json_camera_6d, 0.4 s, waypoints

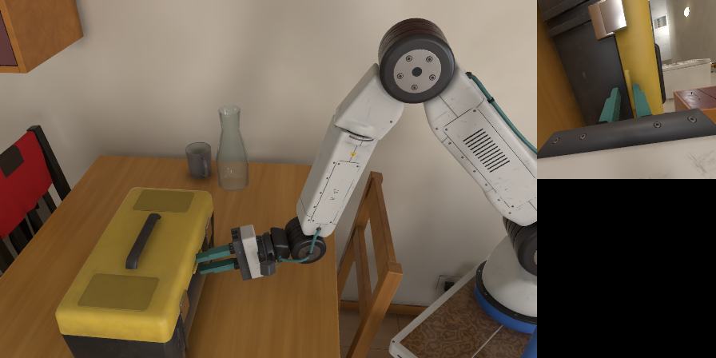R -139 179 953, -97 22 -3, -17 -83 -53, 23. Camera 1571, 0 -83 -55
{"arm": {"position": [-0.139, 0.179, 0.953], "rotation": [0.146, 0.511, -0.847, -0.170, -0.830, -0.531], "gripper": 0.023}}

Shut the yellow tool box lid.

{"arm": {"position": [-0.137, 0.175, 0.948], "rotation": [0.145, 0.509, -0.849, -0.196, -0.826, -0.529], "gripper": 0.039}}
